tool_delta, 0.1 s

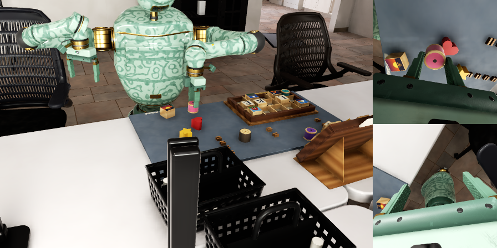R -403 487 1242, 0 100 -1, -93 0 37, 110. L 44 569 1195, -1 100 -1, 36 0 -93, 42. Base. Camera 681, 1 49 87, 100 -3 0

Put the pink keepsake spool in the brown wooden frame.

R500500500500500500500 L565505496500501500490 B500500500
